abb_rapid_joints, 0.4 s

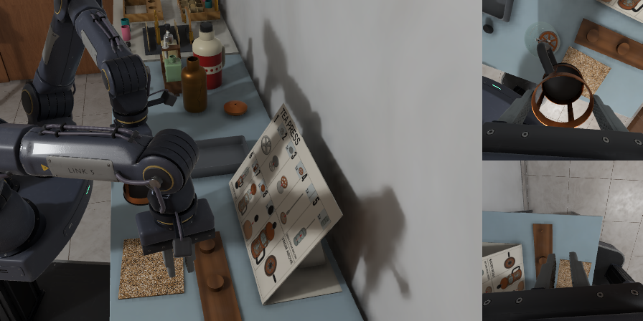R joints 15 31 9 48 -25 97 56, 537 -403 299, 0 0 -100, -92 -39 0, 20. L joints -41 40 12 74 -20 84 89, 394 -102 260, -1 1 -100, 53 -85 -1, 87. Torso joints 458. Base. Camera 657 -877 912, -4 78 -63, 100 6 1
T_ROB_R: MoveAbsJ [14.7,31.5,9.0,48.3,-24.9,97.2,56.4], vmax, fine, tool0;
T_ROB_R: g_MoveTo 20.3;
T_ROB_L: MoveAbsJ [-41.1,39.9,11.9,74.3,-20.1,83.7,88.6], vmax, fine, tool0;
T_ROB_L: g_MoveTo 86.9;
Set_torso [458.0];
Set_base [0.0,0.0,0.0];

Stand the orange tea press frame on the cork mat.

T_ROB_R: MoveAbsJ [14.6,31.4,9.0,48.3,-24.9,97.3,56.4], vmax, fine, tool0;
T_ROB_L: MoveAbsJ [-42.9,53.2,12.1,67.8,-22.8,77.2,83.6], vmax, fine, tool0;
T_ROB_L: g_MoveTo 81.1;
